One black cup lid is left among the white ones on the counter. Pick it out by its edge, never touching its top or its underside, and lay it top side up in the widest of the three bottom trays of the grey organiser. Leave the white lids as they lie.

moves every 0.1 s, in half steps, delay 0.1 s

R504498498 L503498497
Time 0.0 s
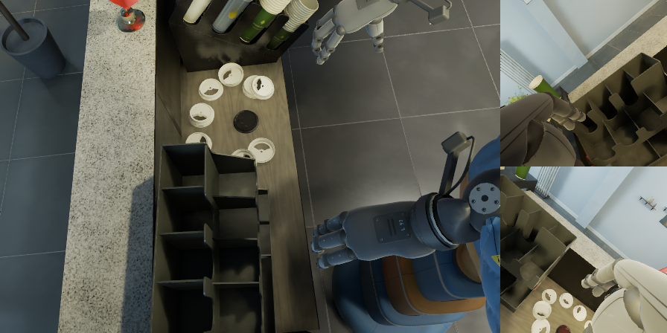C568 R539659376500600500400500492096t517487622i529606624m506607625r482607621e611650427 L532646280500600500600500508096t517513622i529394623m506393625r482393621e566600204

Rt500499499i500502499
Rt500492497i501509496m500505498r500502499
Rt500484492i501513492m500514492r499510495
Rt500480489i502520487m500516489r499514491
Rt500484488i502517486m500515488r498520485
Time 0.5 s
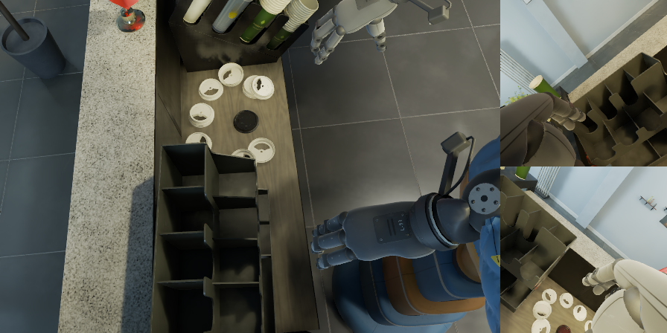C568 R539659376500600500400500492096t517480619i530613621m506612622r482610620e611650427 L531646280500600500600500508096t517513622i529394623m506393625r482393621e566600203

Rm500511490
Rt500495495m500508494r499510492
Rt500498498i500502498m500505497
Rt500500499i500499500m500501499r500500499
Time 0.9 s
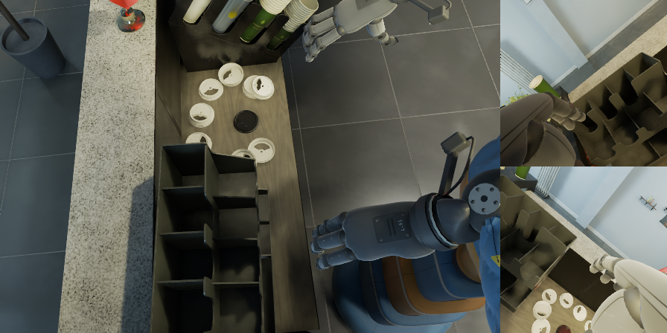C568 R539659376500600500400500492096t517464607i532629607m506629609r480629605e611650427 L531646280500600500600500508096t517513622i529394623m506393625r482393621e566600203

R496502502500502500500i500499500
R484510509500506500500m500499501r500499501
R470522520501510502500t500501501r500498502
R457534531501512502500t500506504i500497502m500498501r500496504
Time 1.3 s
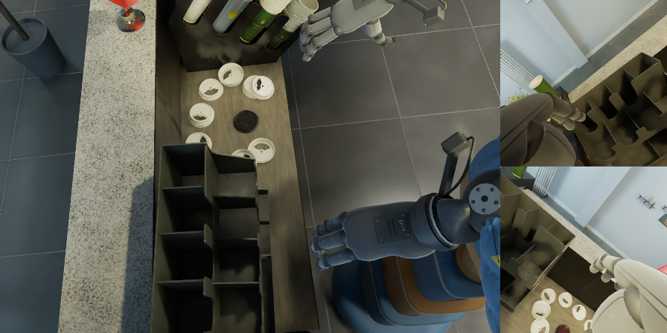C568 R538660377500600500400500493096t517464607i532628607m506630608r480629604e611650427 L532646280500600500600500508096t517513622i529394623m506393625r482393621e566600203

R445544538501516502500t500503503i500497504m500496503
R438548542501518502500t500508506i500496503m500497502r500496504
R434548543501520502500t500501501i500501500r500498502
R434548543501520502500t500501502i500499501m500499501r500498502
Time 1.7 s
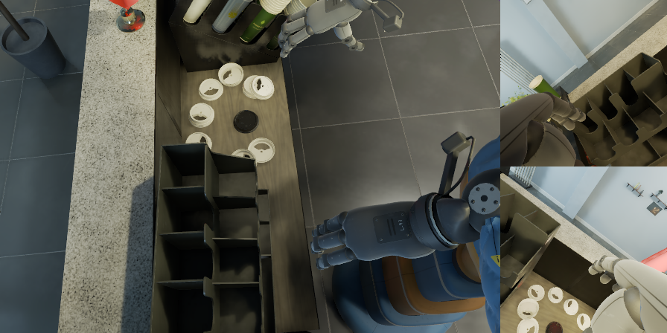C568 R525670385500600500400500505096t517469611i531626610m506627611r480625609e609653425 L531646280500600500600500508096t517513622i529394623m506393625r482393621e566600204

R434550543499520503500t500507504i500496503m500498501r500497502
R434550543499518503500t500500501i500498502m500498502r500497502
R435550545502518504500t500503503i499495504m500496504r500496503
R435550545502520504500r500497503
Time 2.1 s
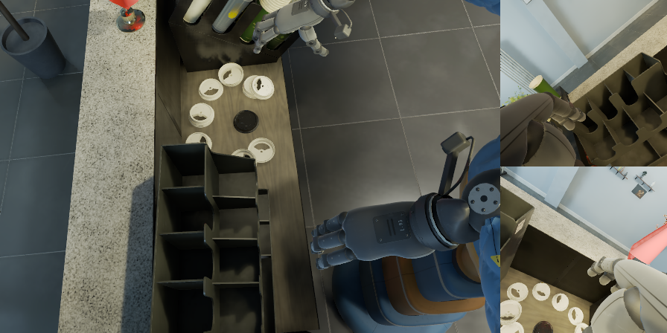C568 R512680394500600499402500518096t517473614i531623612m506625612r480623611e603659420 L531646280500600500600500508096t517513622i529394623m506393625r482393621e566600203

R434550543501520502500i499495504m500495504r500496503
R433550542501520502500t500502501i499495504m500495504r500496502
R433548542502520504500t500502500i499495503m500495503r500496502
R434548543502520504500t500502500i499495503m500495503r500497502
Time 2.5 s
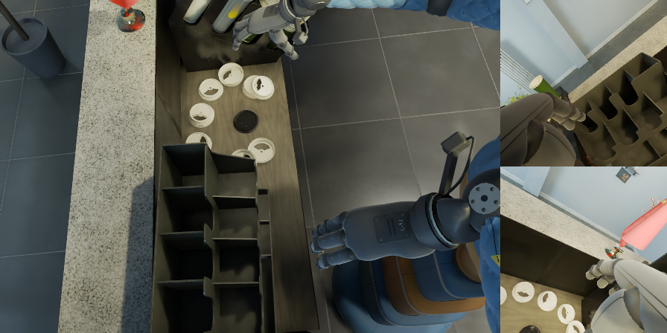C568 R495694406500600500406500534096t517474616i530618616m506620617r481618615e593664413 L531646280500600500600500508096t517513622i529394623m506393625r482393621e566600203

R438546542502518504500t500503500i500496502m500495503r500497502
R444542537502516504500t500504502i500497502m500496503r500497502
R456532529503514503500t500505502i500498501m500499500
R469522519503510501500t500516505i500492503m500496501
